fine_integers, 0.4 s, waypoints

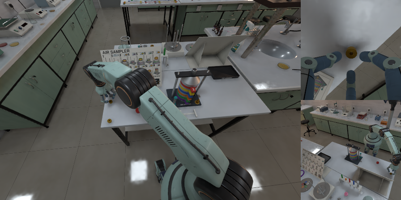R 533 392 55, 0 1 -100, -4 100 1, 39, tips 0 -28 147, 23 13 146, -24 14 147. Base. Head -12 56. Camera 42 195 679, 55 -12 -83, -21 -98 0
53270,39167,5505,-633,31367,153,3867,0,-2757,14691,2338,1320,14623,-2379,1398,14659,0,0,0,-2102,9765

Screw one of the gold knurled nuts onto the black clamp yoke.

53247,39088,4502,-313,31396,102,3935,0,-2764,14661,2345,1340,14544,-2449,1433,14574,9,3,0,-2098,9765
